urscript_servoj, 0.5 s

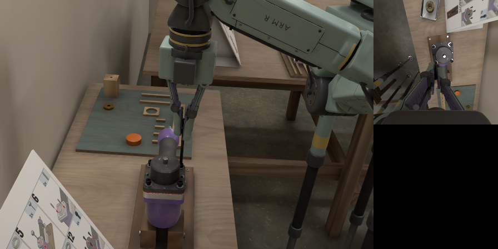R joints -73 117 67 92 61 109 88, 656 150 264, 0 0 -100, 88 -47 0, 4. Torso joints 581. Camera 898 758 666, -32 -79 -52, -94 34 6
servoj([-1.2689, 2.0443, 1.1764, 1.6087, 1.0562, 1.8993, 1.5392])
rq_move(247)
set_torso([0.581])

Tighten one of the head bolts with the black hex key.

servoj([-1.2837, 2.0493, 1.1717, 1.6213, 1.0382, 1.8985, 0.3559])
rq_move(255)
set_torso([0.580])
